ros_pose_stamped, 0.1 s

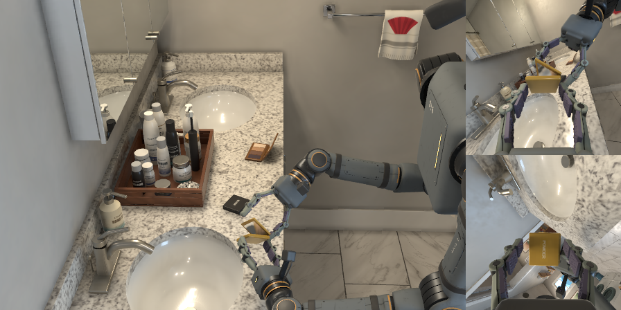R 502 -81 150, 66 63 -41, -68 27 -68, 76. L 505 -17 138, 35 -94 4, -85 -33 -40, 59. Camera 446 1049 1106, 8 -83 -55, -100 -7 -4
right_pose: {position: {x: 0.5024, y: -0.0807, z: 0.1504}, orientation: {x: -0.606, y: 0.582, z: -0.023, w: 0.542}}
right_gripper: {position: 0.0760}
left_pose: {position: {x: 0.5051, y: -0.0174, z: 0.1379}, orientation: {x: 0.473, y: -0.504, z: 0.665, w: 0.281}}
left_gripper: {position: 0.0589}

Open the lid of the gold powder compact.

right_pose: {position: {x: 0.5023, y: -0.0800, z: 0.1501}, orientation: {x: -0.611, y: 0.580, z: -0.021, w: 0.538}}
left_pose: {position: {x: 0.5050, y: -0.0174, z: 0.1384}, orientation: {x: 0.473, y: -0.504, z: 0.666, w: 0.281}}
left_gripper: {position: 0.0501}
